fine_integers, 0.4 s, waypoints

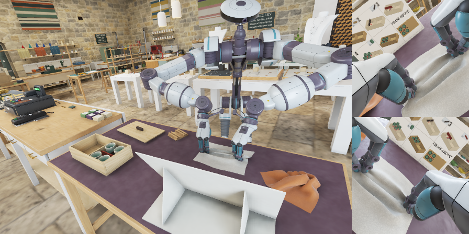R 635 -202 860, 0 0 -100, 99 -11 0, 0, tips 21 55 151, 34 61 154, 7 61 154. L 682 -31 862, 1 -1 -100, -90 44 -2, 0, tips 22 -51 153, 31 -61 154, 7 -63 155. Base. Camera 1463 -105 1421, -88 -26 -39, -24 97 -11
63544,-20173,86013,-23369,-20981,18,0,2057,5487,15142,3373,6071,15433,695,6063,15412,68187,-3106,86165,-16635,26553,-207,0,2157,-5058,15274,3141,-6145,15416,658,-6346,15483,0,0,0

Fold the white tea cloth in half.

63655,-20118,86625,-23384,-20954,60,0,2421,7729,14213,2847,4353,14617,709,5244,14961,68187,-3000,86569,-16651,26560,-182,0,2466,-7670,14169,2883,-4588,14688,696,-5326,14955,6,-6,2
